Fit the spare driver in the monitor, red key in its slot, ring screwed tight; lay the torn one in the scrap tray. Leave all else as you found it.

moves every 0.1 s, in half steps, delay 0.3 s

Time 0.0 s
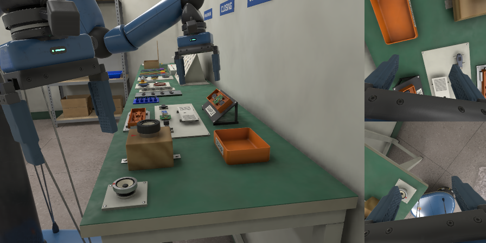C518 R464532328513599497437506423094e387493365 L512533441508599485405512529094e435502469

hold
R501500506500504500500 L496500501498498500500
R502500517502510500500 L491500502492494500495
R505502532502518500500 L485500503485490501500
R506504545504524501496 L480500506482486500490
R508506553504530501500 L474502506477484501500
R509506560505534503495 L472502506473482502493
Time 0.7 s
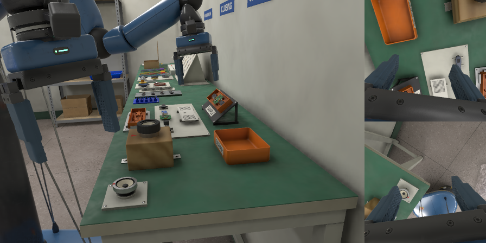C518 R465533332513599497431507428094e387494367 L510533441508598480404513524094e432503470

R508506563505536503500 L470502505470480503500
R508506561505536503500 L470500507472482504495
R510508562504536501500 L470500505472482504500
R510506562504536501497 L470500505470482505496
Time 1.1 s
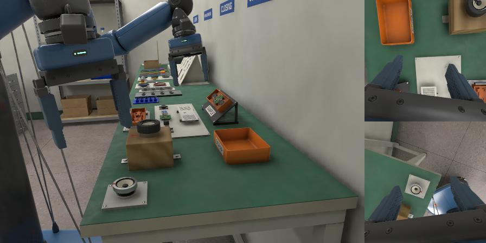C518 R467534344510599497415507448089e388495372 L504533442511592463401515508080e423506475

R510506562503536503500 L470500507470482507500
R510506562505536503500 L472498508472484508496
R510506562506536501500 L472500506473486508500
R510506562504536501496 L474500506475486509500
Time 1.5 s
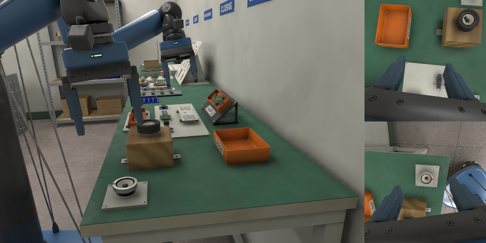C518 R469536358508600497404507473086e388495377 L497533443514582445401511491071e413508477

R510508562503536503500 L480500506480490508500
R510506562503536503500 L487500503487494505500
R510506562503536503500 L492500500493496503500
R508506561501536502497
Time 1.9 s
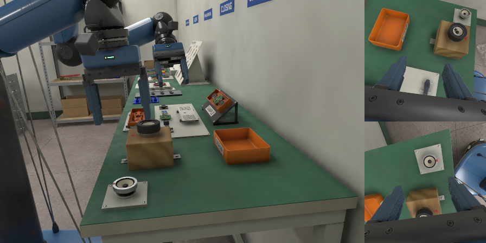C518 R471537372506600499400506500082e390495382 L492533445515572432402502480067e405509478

R508508561501536502500
R511506560503536503500
R511506560503536503500
R510506562501536502497
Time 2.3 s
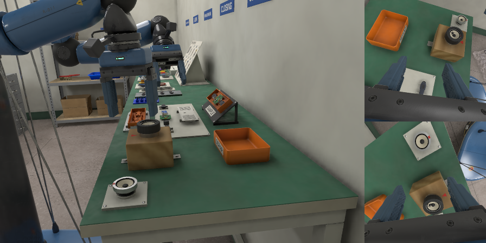C518 R473539385503600499404504528079e392494387 L491533445516570430402500478067e404509478

R509510560501534502500
R508514553501530502500 L500500502
R505522540501522502500
R503528523502514500500
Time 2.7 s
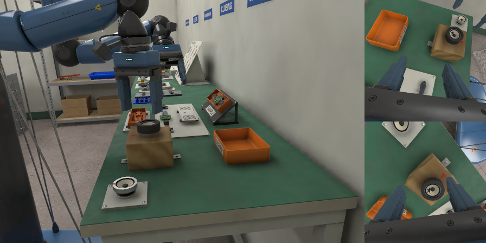C518 R476541399501600499415501553076e396491392 L491533445516570430402500478067e404509478

R502522509
hold
hold
hold
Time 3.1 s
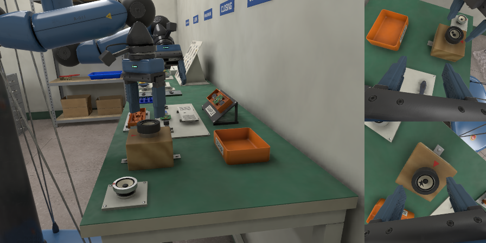C518 R477546405500600500422500562076e397490395 L491533445516570430402500478067e404509478

R498502500500500500495
R500518500
R500536500500500500490
R502540500
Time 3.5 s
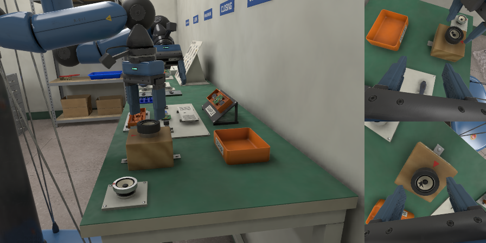C518 R477546405500600500422500562076e397490395 L491533445516570430402500478067e404509478

R502536500
R500522500
hold
hold
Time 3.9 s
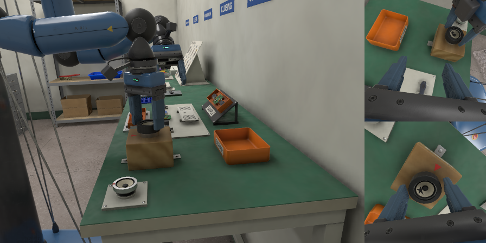C518 R477554405500600500422500562066e398490395 L491533445516570430402500478067e404509478

R500498500500500500476
hold
hold
hold
hold
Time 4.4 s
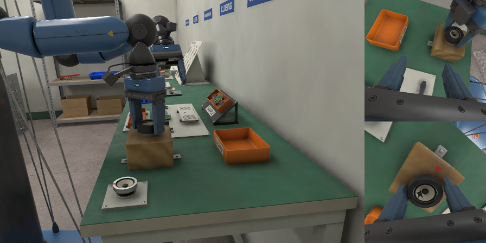C518 R477555405500600500422500562066e398490395 L491533445516570430402500478067e404509478

hold
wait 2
R500500500500466500500
R500500500498432500500
R500500502498410500500
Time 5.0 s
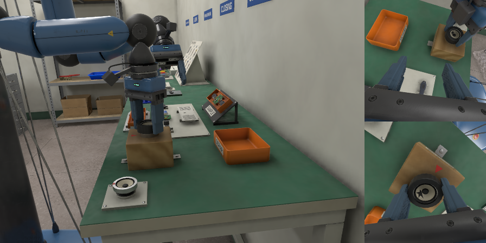C518 R477555405500600500422500562056e398490395 L491533445516570430402500478067e404509478

R500500502498396500500
R500498502500390500500
R498498501500390500500
R498498501500390500500
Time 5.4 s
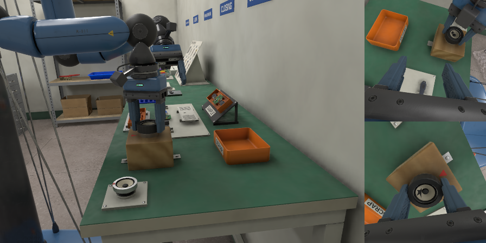C518 R477555405500600500401500514056e398489395 L491533445516570430402500478067e404509478

R498498501500390500500
R498500501500390500500 L498498500
R498500501500394498500
R498500501500414498500
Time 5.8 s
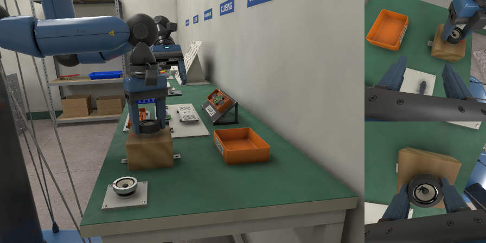C518 R477555405500600500423500436056e398489395 L491533445516570430402500478067e404509478

R498500501500438500510
R496500499500464500509
R496500499500492500500
R500498500500530500500
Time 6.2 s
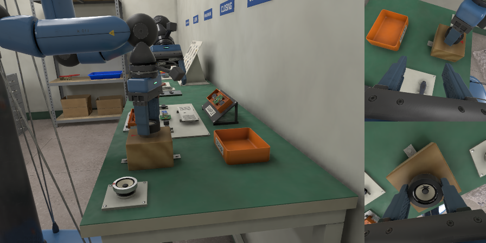C518 R477555405500600500483500401056e398489395 L491533445516570430402500478067e404509478

R502498500500564500500
R500500500500590500500
R500500500500604500500
R500498500500608500500
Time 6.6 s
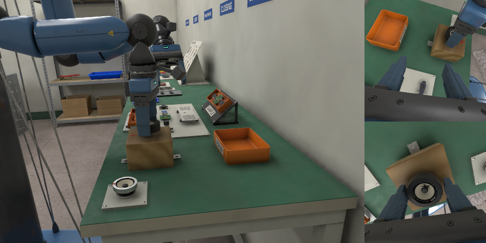C518 R477555405500600500477500403065e398489395 L491533445516570430402500478067e404509478

R500498500500610498500
R500500500500610500500
R498500500500610500500
R500498500500610500500
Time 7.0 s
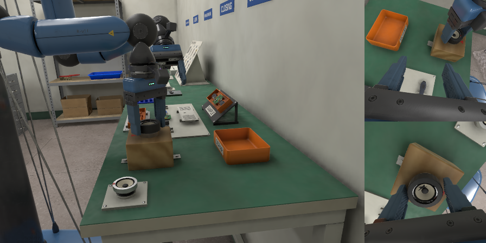C518 R477555405500600500415500447065e397490395 L491533445516570430402500478067e404509478

R500500500500610500500
R500500500500610500500
R500500500500610500500
R500500500500610500500
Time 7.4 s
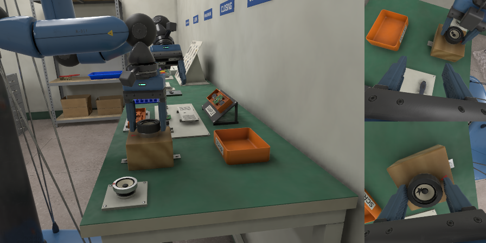C518 R477555405500600500404500527065e398490395 L491533445516570430402500478067e404509478

R500498500500610500500
R500498502500610500500
R500498502500610500500
R498500500500610500500
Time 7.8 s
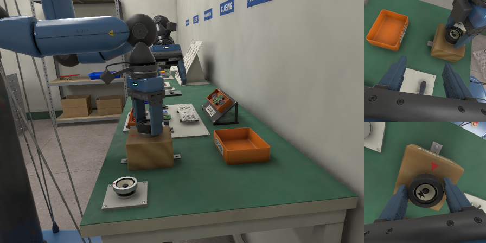C518 R477555405500600500455500589065e398490395 L491533445516570430402500478067e404509478

R498500500500610500500
R500500500500610498500
R500500500500610498500
R500500500502610500500
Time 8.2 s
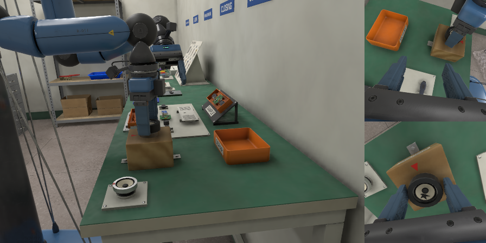C518 R477555405500600499536501593065e398490395 L491533445516570430402500478067e404509478

R500498500502610500500
R500498500500610500500
R500500500500610500500
R500500500500610500500
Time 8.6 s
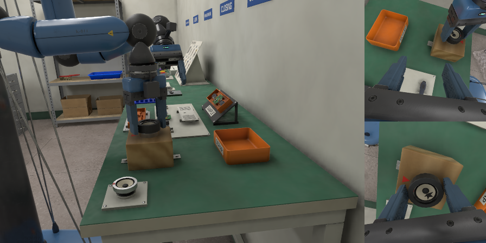C518 R477555405500600500597500526065e398490395 L491533445516570430402500478067e404509478

R500500500500610500500
R500500500500610500500
R500500500500606500500
R498500500500586500500
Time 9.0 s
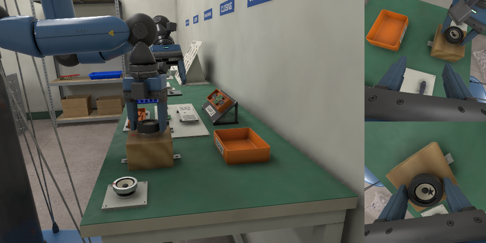C518 R477555405500600500589500455065e398489395 L491533445516570430402500478067e404509478

R498498500500560500500
R500498500500532500500
hold
R500500500
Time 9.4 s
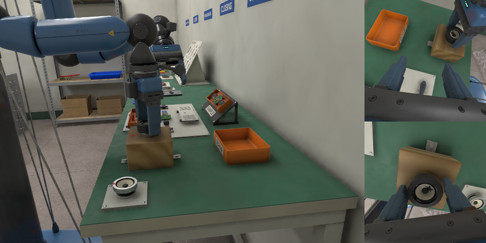C518 R477555405500600500539500408065e398490395 L491533445516570430402500478067e404509478

R500500500500500500476
hold
hold
hold
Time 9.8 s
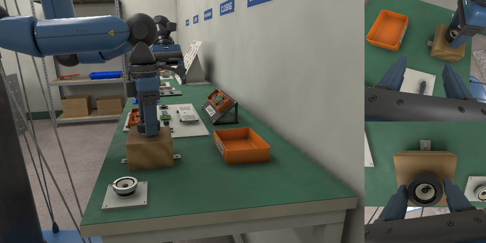C518 R477555405500600500530500405065e398489395 L491533445516570430402500478067e404509478

hold
hold
R498500500500468500500
R498500500500434500500
R498500500500410500500
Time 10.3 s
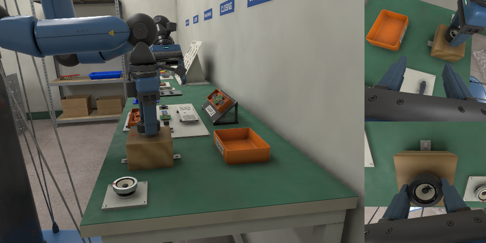C518 R477555405500600500530500405056e398489395 L491533445516570430402500478067e404509478

R498500500500396500500
R498500500500392498500
R498500500500390498500
R498500500500390498500
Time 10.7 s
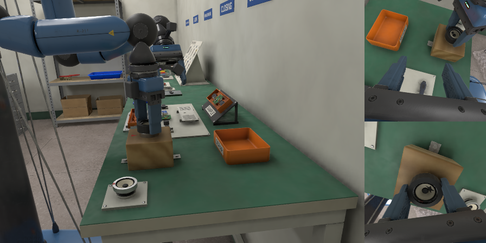C518 R477555405500600500574500433056e398489395 L491533445516570430402500478067e404509478

R498500500500390498500
R500500500500390498500
R500500500500390498500
R500500500500390498500
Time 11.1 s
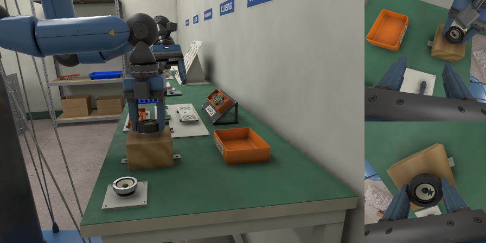C518 R477555405500600500600500509056e398489395 L491533445516570430402500478067e404509478

R498500500500390498500
R498500500500388498500
R498500500500388500500
R498500500500390500500
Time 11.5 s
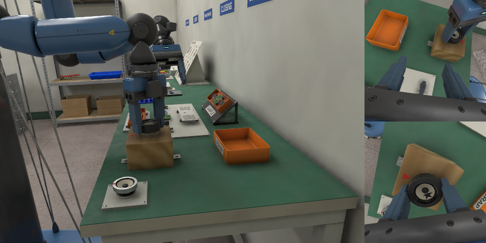C518 R477555405500600500560500580056e398489395 L491533445516570430402500478067e404509478

R498500500500390500500
R498500500500390500500
R498500500500390500500
R498500500500390500500
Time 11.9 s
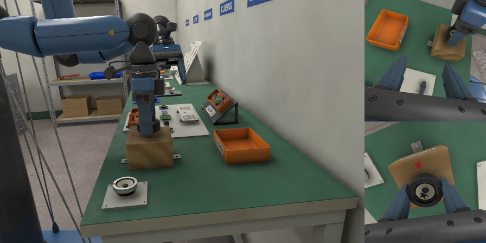C518 R477555405500600500481500598056e398490395 L491533445516570430402500478067e404509478

R498500500500390500500
R498500500500390500500
R498500500500390500500
R498500500500390500500
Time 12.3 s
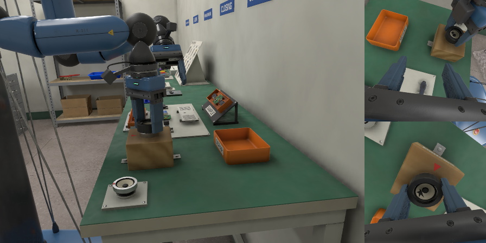C518 R477555405500600500415500552056e397490395 L491533445516570430402500478067e404509478

R498500500500390500500
R498500500500388500500
R498500500500390500500
R498500500500390500500
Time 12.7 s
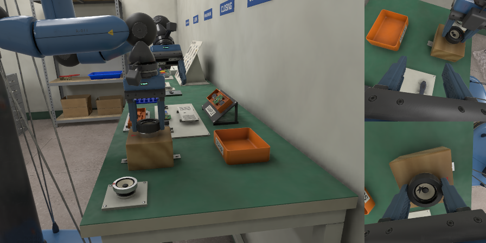C518 R477555405500600500404500472056e397490395 L491533445516570430402500478067e404509478

R498500500498394500500
R498500500498414500500
R498500500500440500510
R498500500498468500500
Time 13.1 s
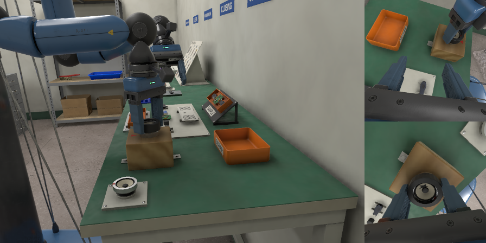C518 R477555405500600500456500410056e397490395 L491533445516570430402500478067e404509478

R498500500498492500500
R498500500500528500500
R500498500498564500500
R502498500498590500500
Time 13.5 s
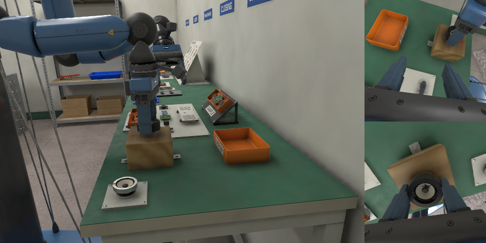C518 R477555405500600501493501400057e397490395 L491533445516570430402500478067e404509478

R502498500500604500500
R500500500500608500500
R500500500500610500500
R500500500500610500500
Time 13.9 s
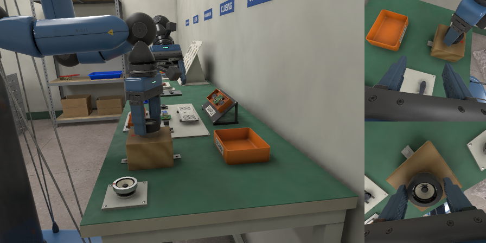C518 R477555405500600500436500423066e398490395 L491533445516570430402500478067e404509478

R500498500500610500500
R500498500500610500500
R500500500500610500500
R500500500500610500500
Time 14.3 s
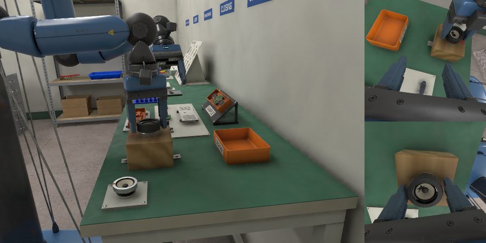C518 R477555405500600500401500485066e398490395 L491533445516570430402500478067e404509478

R500500500500610500500
R500498500500610500500
R498498500500610500500
R498500500500612500500
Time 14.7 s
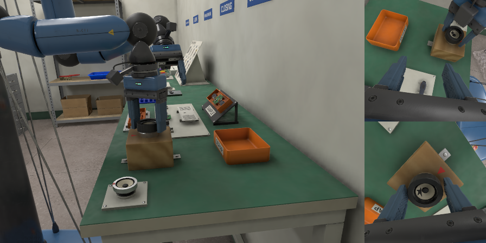C518 R477555405500600500430500571066e398489395 L491533445516570430402500478067e404509478

R500500500500610500500
R500500500500610500500
R500500500500610498500
R500500500500610498500
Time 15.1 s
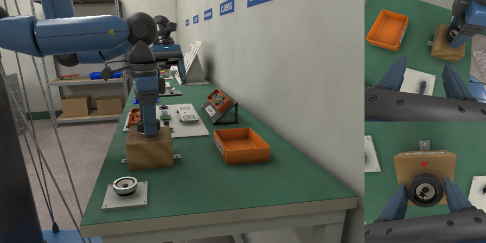C518 R477555405500600500495500600066e398489395 L491533445516570430402500478067e404509478

R500498500500610500500
R500498500502610500500
R500500500500610500500
R500500500500610500500
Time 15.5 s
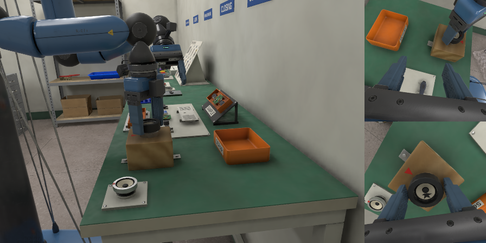C518 R477555405500600500571500571066e398490395 L491533445516570430402500478067e404509478

R500500502500610500500
R498500500500610500500
R500498500500610500500
R500498500500610500500
